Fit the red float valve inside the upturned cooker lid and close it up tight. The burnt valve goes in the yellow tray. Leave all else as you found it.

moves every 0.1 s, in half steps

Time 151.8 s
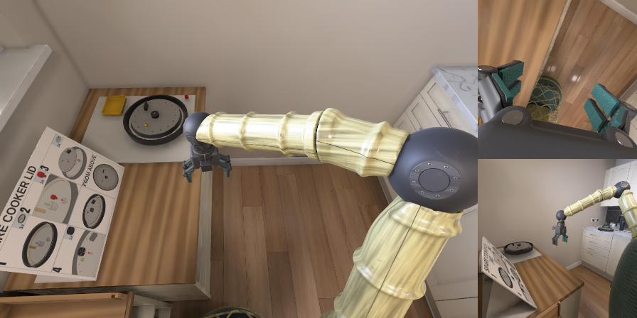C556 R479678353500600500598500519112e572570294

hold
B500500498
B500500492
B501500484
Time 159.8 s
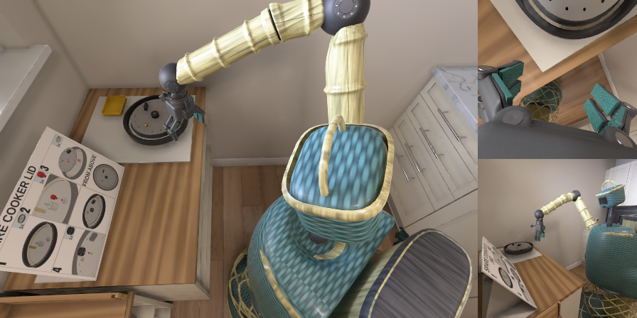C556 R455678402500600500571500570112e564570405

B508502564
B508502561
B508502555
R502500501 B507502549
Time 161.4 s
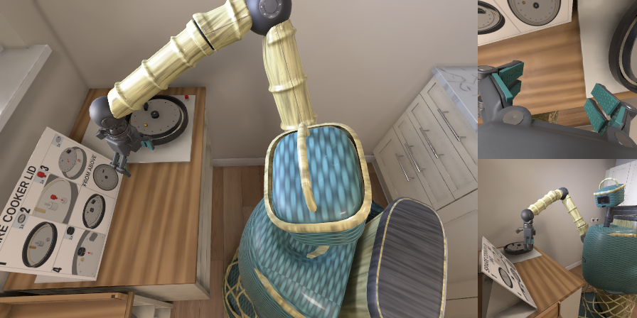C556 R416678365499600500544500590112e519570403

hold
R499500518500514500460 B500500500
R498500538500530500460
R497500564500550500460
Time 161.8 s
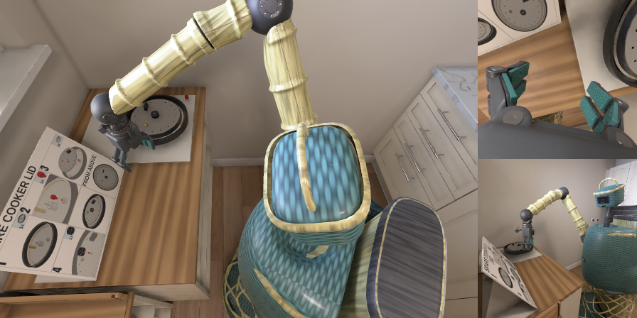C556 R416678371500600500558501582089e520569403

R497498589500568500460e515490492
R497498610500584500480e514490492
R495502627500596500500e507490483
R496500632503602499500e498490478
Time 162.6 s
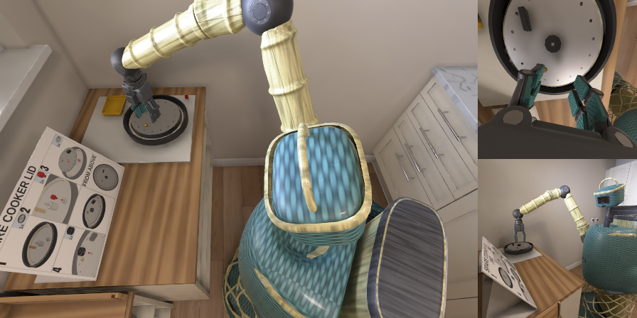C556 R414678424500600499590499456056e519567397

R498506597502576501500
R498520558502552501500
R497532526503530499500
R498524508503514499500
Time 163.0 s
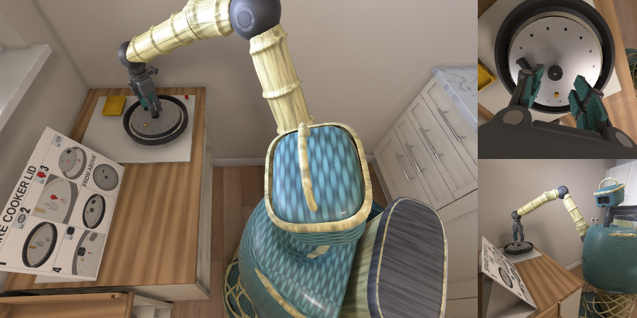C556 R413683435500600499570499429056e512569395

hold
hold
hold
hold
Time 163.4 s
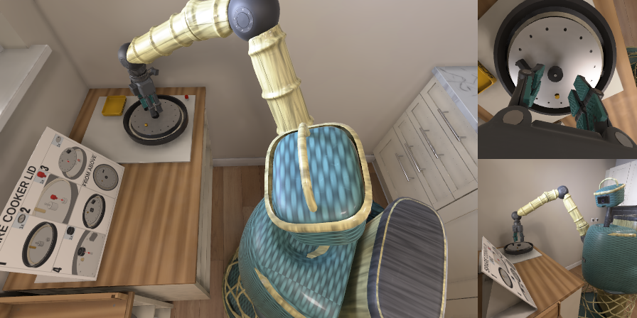C556 R413683435500600500570500428056e512569395

R499516502e497506510
R500532504e491512513
R499542506e486514513
R498538504e485512510
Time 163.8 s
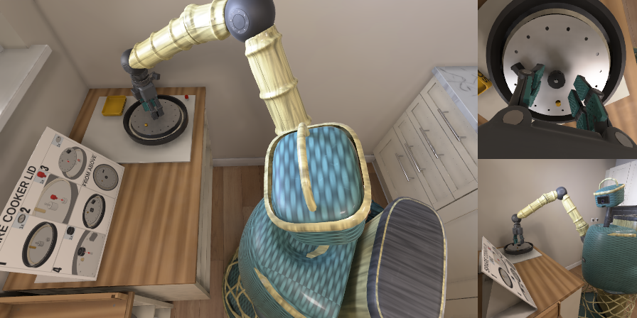C556 R413690436500600500570500428056e510571397

R500526500e490508506
R501516498500500500460e496504503
R500506500500498500460
R500500500502496501460
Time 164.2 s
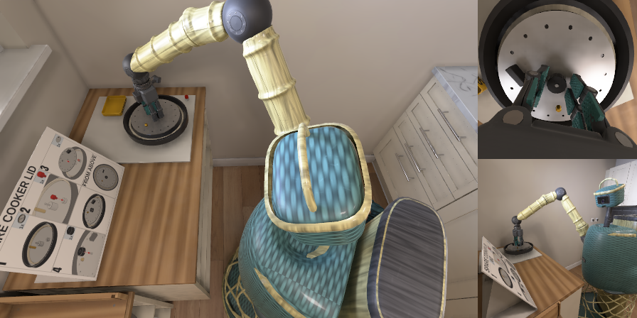C556 R413693436500600500570500429032e508573398

R500498500502496501460
R501498498500492500490
R501498498500470500490
R501498498500442500490
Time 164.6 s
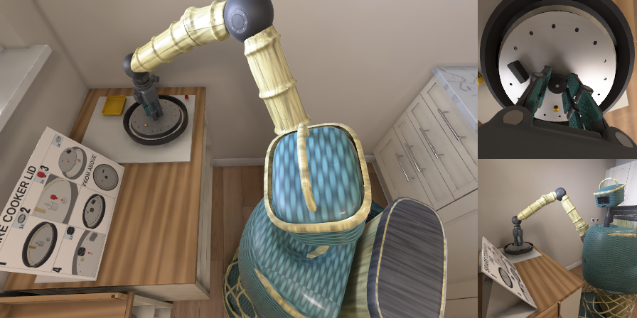C556 R413693436500600501581500441031e509573400

R501500498498416499500e534518564
R502500496498398499500
R502500496498392499500e541532584
R502500496498390499500
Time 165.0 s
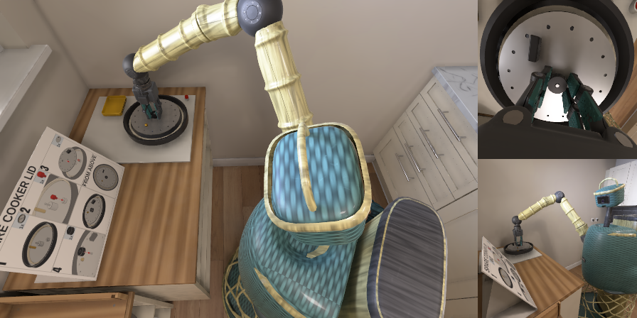C556 R413693436499600501599501511031e516577414

R502500496496388498500
R502502496496390498500e529548573
R502502496496390498500
R501502498498388499500e523550567
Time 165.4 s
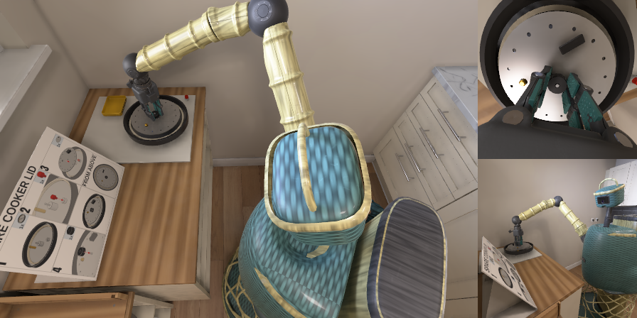C556 R413693436499600500560500580031e523586428

R501502498498388499500
R501502498498390499500e517550557
R501502498498390499500
R501502498498390499500e513550548
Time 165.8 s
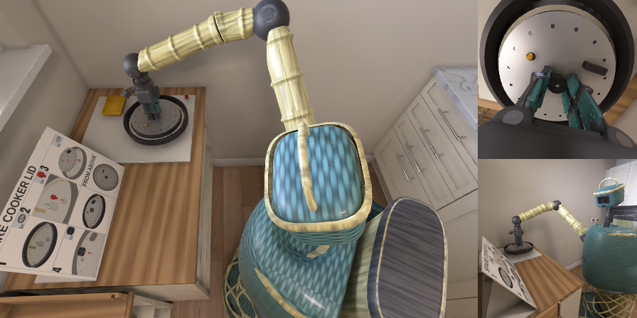C556 R413693436500600500493500600031e527596440

R501504498498388499500
R501504498498390499500e508548539
R499504497498390499500
R501504498498388499500e505546532
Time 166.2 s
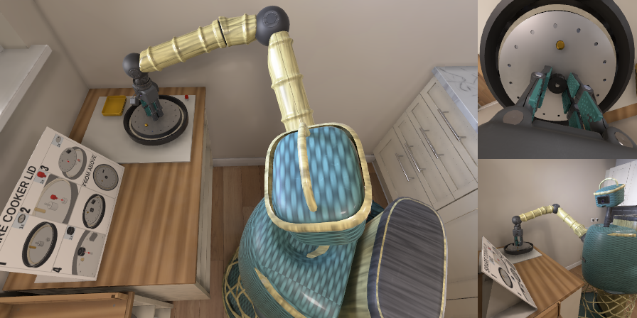C556 R413693436499600501416499554031e529605448

R499504497498390499500
R499504497499390497500e501542528
R499504497499390497500
R499504497497390496500
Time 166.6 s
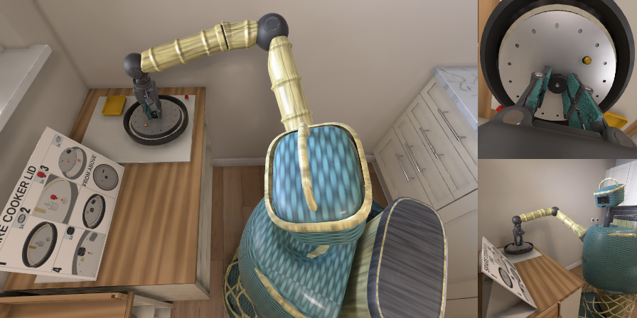C556 R413693436499600501403499475031e530613454

R499504497497390496500e497538521
R499506497499396497500
R499506497498414499500
R499506497498440499500
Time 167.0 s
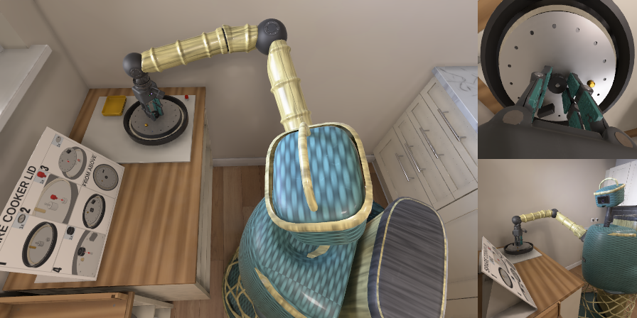C556 R413692436500600500441500420031e530619457

R499506497501466498500
hold
hold
R498500499500500500500
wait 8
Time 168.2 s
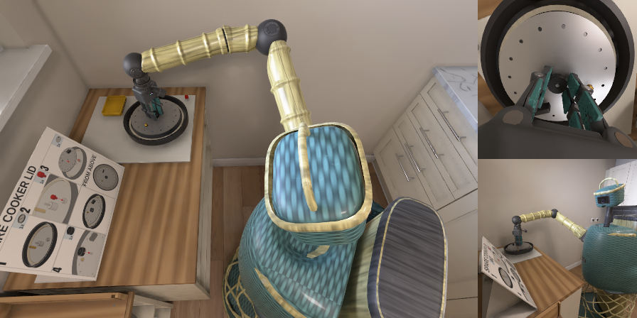C556 R413692436500600500449500414031e531620458

R499502497500502500513
R499504497501508498500
R499504497501532498500
R498502499500558500500
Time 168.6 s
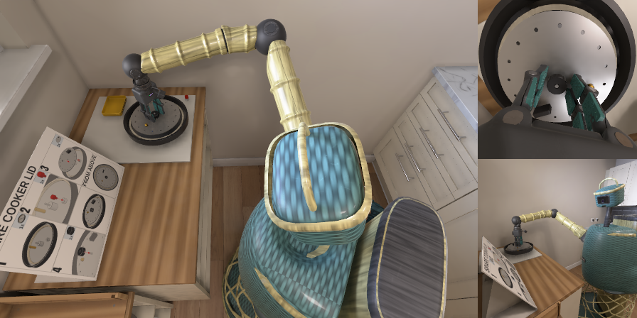C556 R413693436500600500440500420044e530619457

R501498498500580500500e500480488
R501498498500596500500
R500500500500604500500e498472483
R500498500502606501500
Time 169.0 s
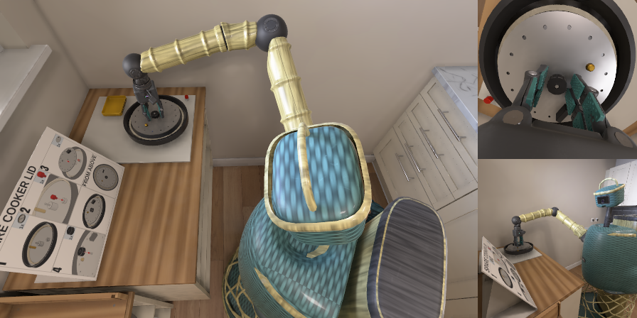C556 R413693436500600499403500475044e530614454

R498498499502608501500e495466479
R499498497500608500500
R501498498500610500500e494464474
R500498500501610498500
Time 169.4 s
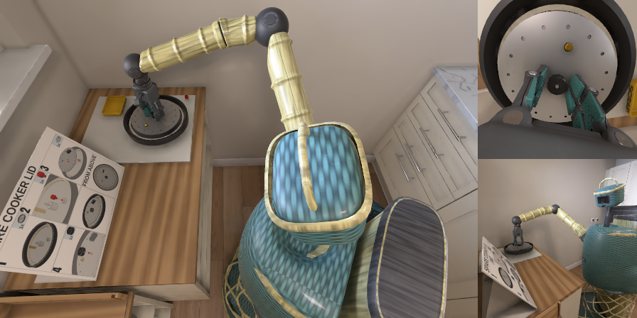C556 R413693436500600500416500554044e529606449

R500498500501610498500e491460466
R501498498500612500500
R501498498502610501500e491458463
R500498500503610499500
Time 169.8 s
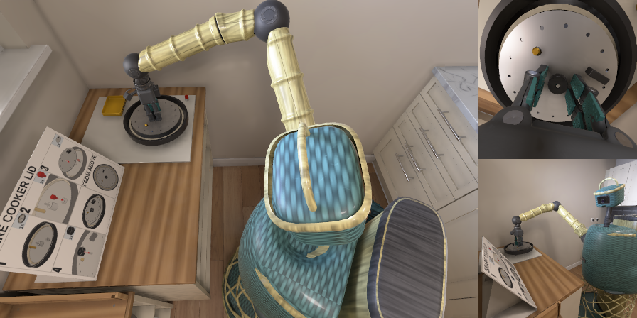C556 R413693436500600500483500598044e527597441

R498498499500610500500
R500498500500610500500e484456450
R503498499500612500500
R500498500500612500500e477456442
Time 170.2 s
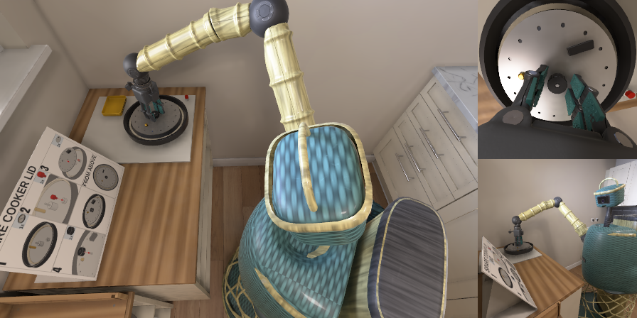C556 R413693436500600499561501579044e523587430

R499498497503610499500
R500498500503610499500e471460432
R500498500500610500500
R500498500500612500500
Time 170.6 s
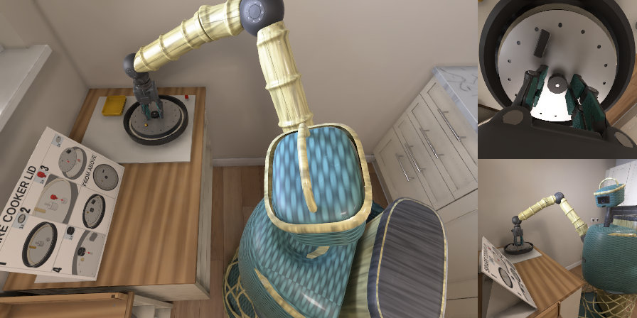C556 R413693436500600500600500509044e517578415

R500498500500610500500e462468423
R499498497503608499500e464476428
R500498500502586501500
R500498500500556500460
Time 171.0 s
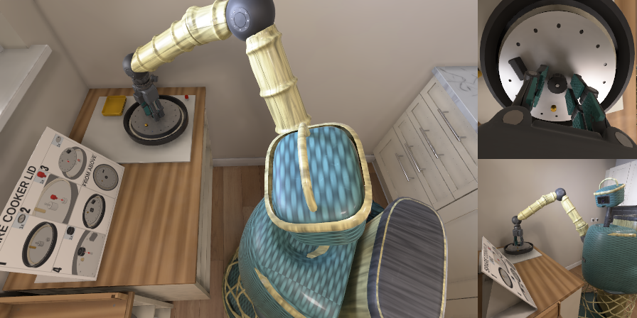C556 R413693436500600500578500438044e510573400

R500498500500526500460
R500500500500504500462
R500500500500476500500
R501500498500450500500
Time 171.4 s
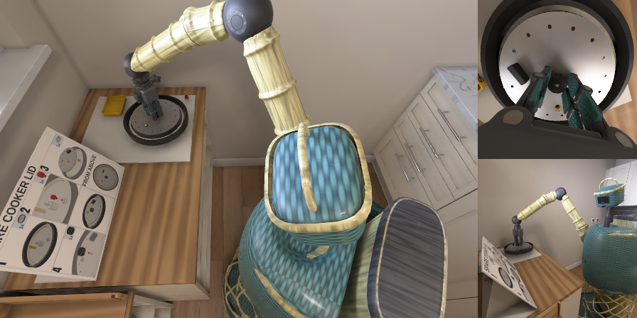C556 R413693436500600500575500434030e509573399

R501502498500422500500e530516557
R501502498500400500500
R501502498498392499500e538530580
R501502498498390499500
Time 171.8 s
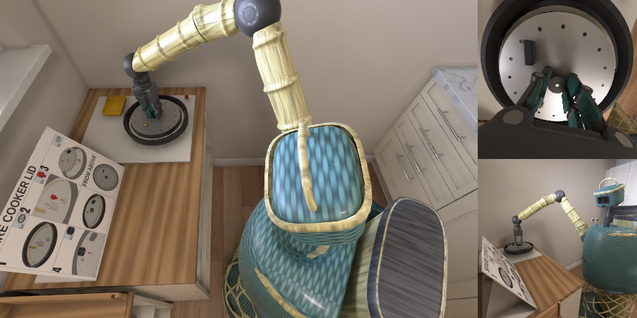C556 R413692436500600501600500495030e516577412

R501502498498388499500e536542581
R501502498496390498500
R501502498496390498500
R501502498498390499500e524548565
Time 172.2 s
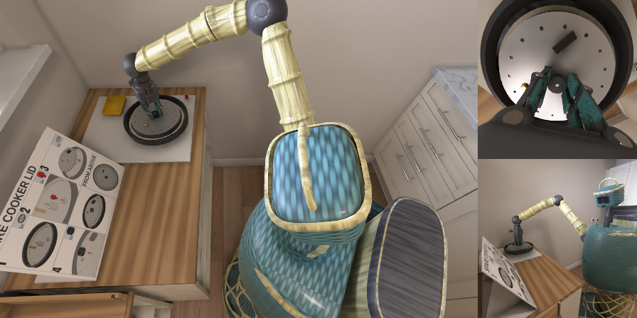C556 R413692436500600500572500570030e522585427

R501502498498388499500
R501502498498388499500e519550558
R501502498498388499500
R501502498498388499500e514550549
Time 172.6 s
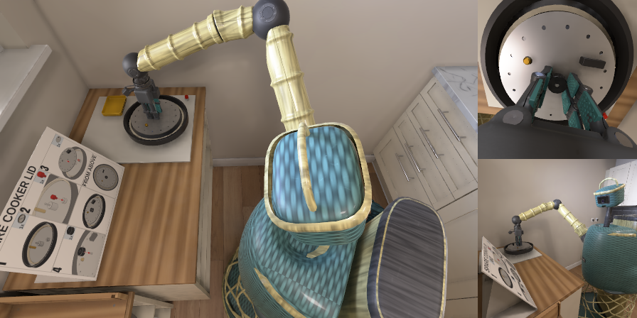C556 R413692436500600500497500600030e527595439

R501502498498388499500
R501502498498388499500e511548542
R501502498498390499500
R501502498498390499500e506546535
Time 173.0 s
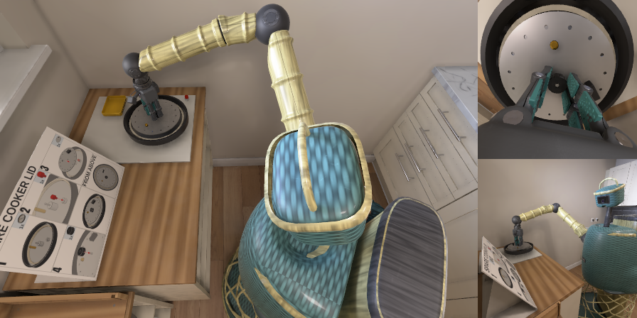C556 R413692436499600501425499566030e529604447

R501502498498388499500
R501502498496388498500e503542529
R500502500497390496500
R500502500499390497500e501540523
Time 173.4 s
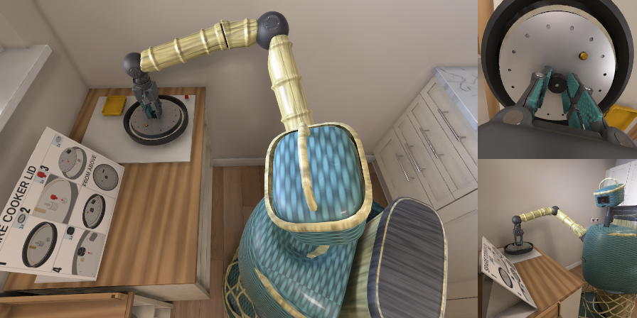C556 R413692436500600500401500490030e530612453

R498502499499390497500
R498502499498394499500
R498502499498410499500e499526515
R499502497500434500500
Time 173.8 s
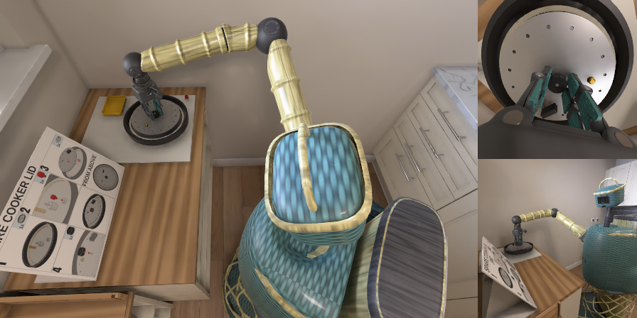C556 R413692436500600500434500424030e530619457

R499502497500460500500
hold
hold
R500500500
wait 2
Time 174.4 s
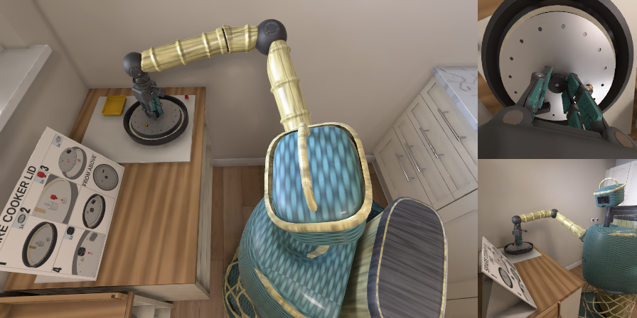C556 R413692436500600500449500414030e531620458

hold
hold
R499500497500502500514
R499502497500508500500
R498500499500530500500
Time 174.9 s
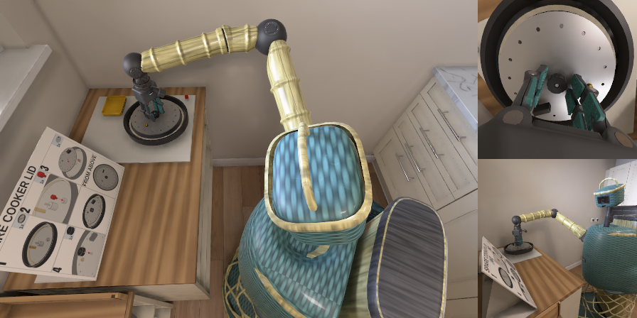C556 R413693436500600500444500417045e530620458

R498498499500556500500
R499498497501582498500e498478487
R501500498501598498500
R500500500500604500500e498472483
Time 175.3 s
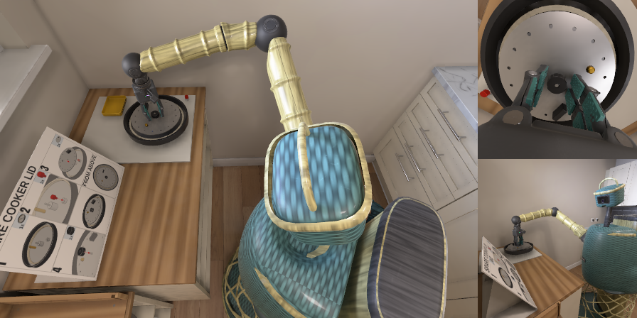C556 R413692436500600500406500466045e530615455

R501498498502604501500
R501498498502606501500e496466477
R499498497500610500500
R500500500500610500500e494464474
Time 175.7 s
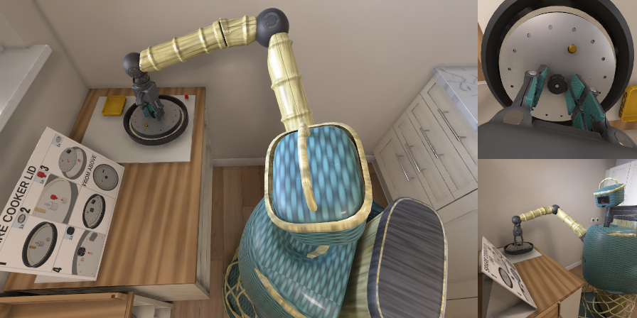C556 R413692436500600499410500544045e529608450

R500500500501610498500
R500498500501612498500e492460468
R499498497502610501500
R501498498502610501500e491458463
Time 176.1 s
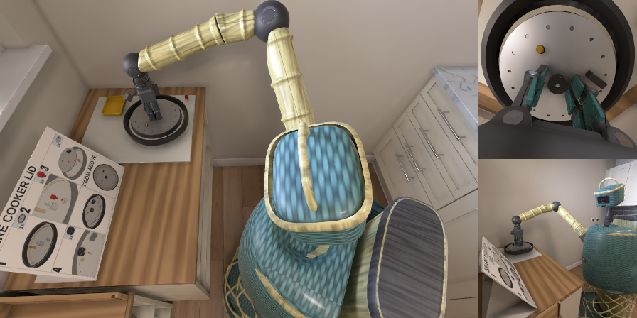C556 R413693436500600500472500596045e527599443

R500498500500610500500
R500498500500610500500
R500498500501612498500e481454447
R501498498501612498500
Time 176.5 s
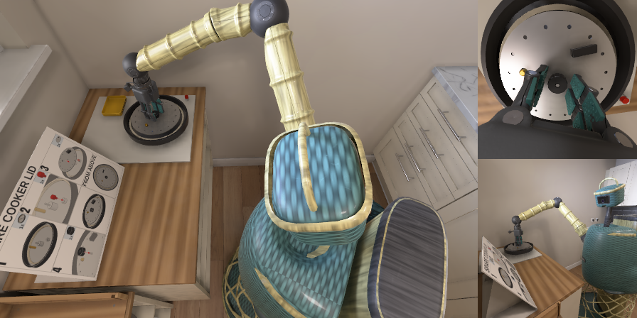C556 R413692436500600500552500585045e524589433

R500500500502610501500e477458442
R500500500502610501500
R501498498500612500500e472460435
R499498497500610500500
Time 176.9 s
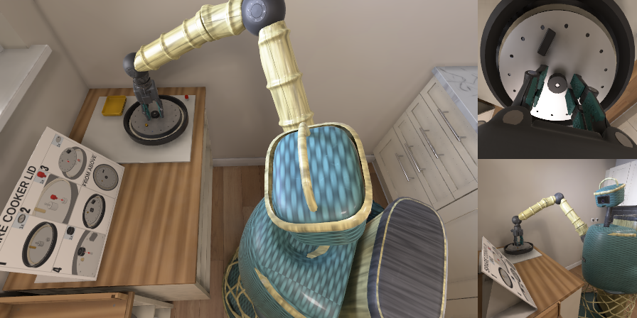C556 R413693436500600500598501519045e519580419

R500498500501610498500e465466426
R500498500501610498500
R500500500502608501500e461474424
R498498499502586501500
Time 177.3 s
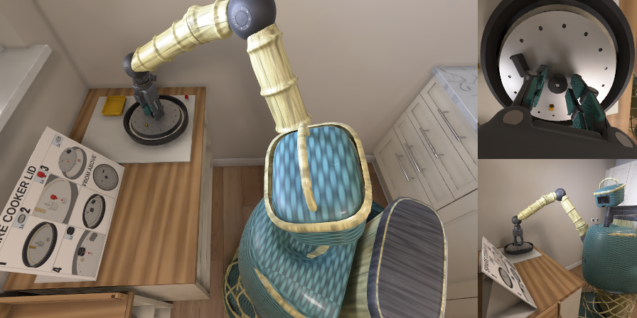C556 R413693436500600500582500443045e511573403

R501498498500556500460
R500500500500526500460
R500500500500504500460
R500500500500476500500
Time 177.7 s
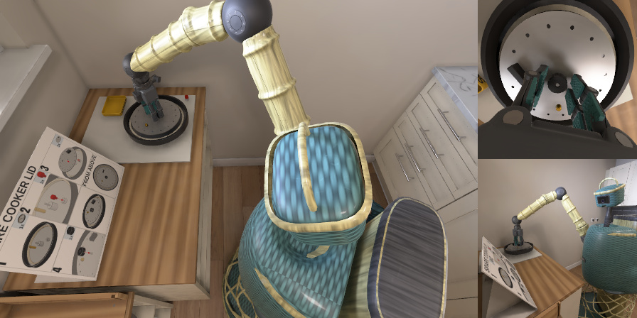C556 R413692436500600500572500431045e508572397

R500500500500448500500e522510539
R500500500500422500500
R502500501500402500468e538524573
R500500500500392500500
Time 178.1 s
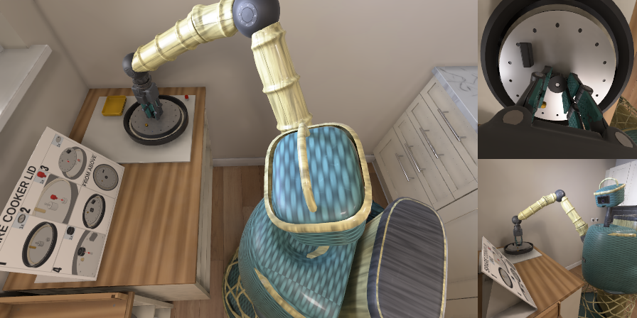C556 R413692436500600501599500486031e514575408

R500500500498390499500e538536580
R500500500498390499500
R500500500498390499500e532544575
R498500499498390499500
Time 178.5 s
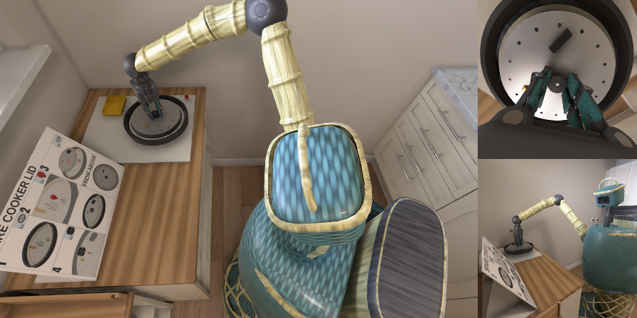C556 R413692436500600501578500563031e521583424

R498500499498390499500
R498500499498390499500e521548562
R498498499498390499500
R498498499497390501500e517548553
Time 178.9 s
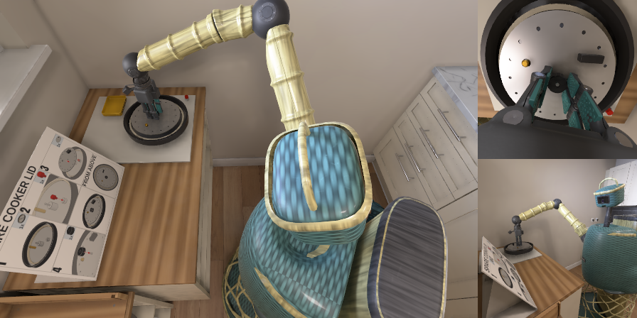C556 R413692436500600500507500600031e526592437

R498498499497390501500
R499498497497390501500e512548545
R499498497497390501500
R499498497497390501500e508548539
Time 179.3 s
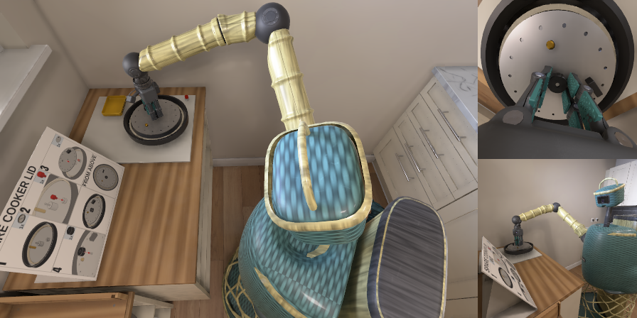C556 R413692437500600501439499579031e529602446

R499498497498390499500
R499498497498390499500e504542530
R499498497496392498500
R499498497496392498500e502540526
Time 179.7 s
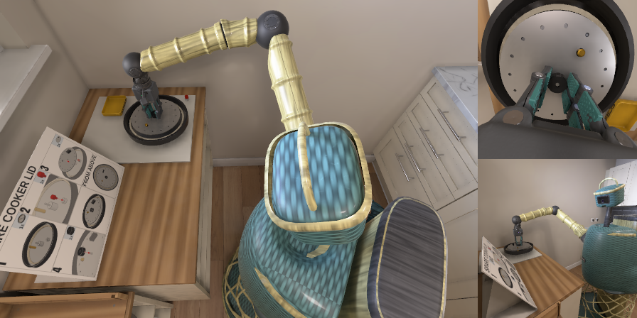C556 R413692437500600500400500500031e530610452

R499498497498388499500
R499498497498390499500e500534521
R499498497499396497500
R499498497499412497500e498526512
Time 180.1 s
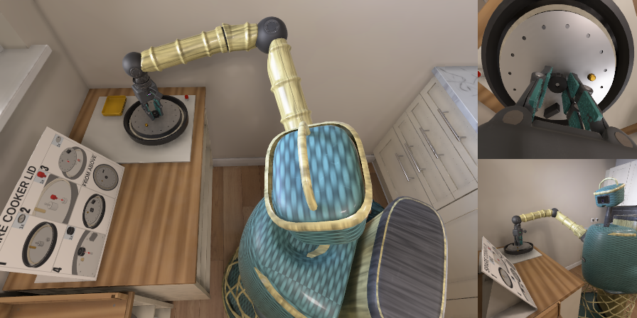C556 R413692437500600500430500429031e530617456

R500498496499434497500
R501498498500462500500
R501498498500484500500
hold
